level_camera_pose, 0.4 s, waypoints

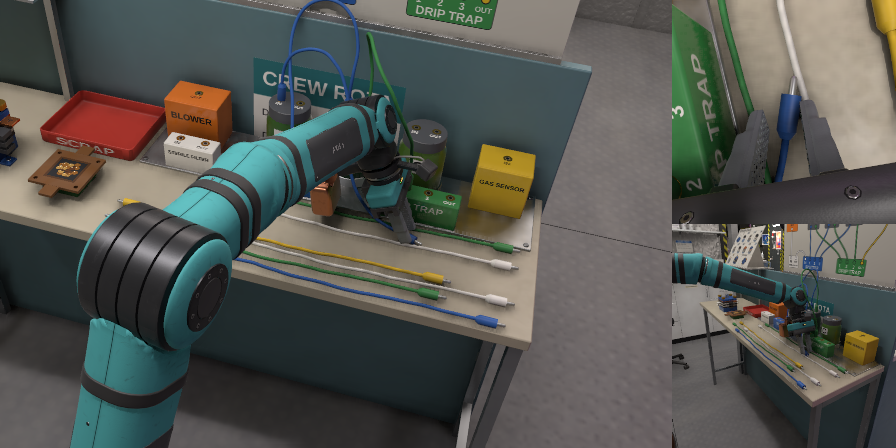R 185 840 930, 41 90 -12, -28 0 -96, 26. Camera 860, 5 67 74, 100 -7 0
R546710482541590488472500404026

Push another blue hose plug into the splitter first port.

R546711482541590488472500404000
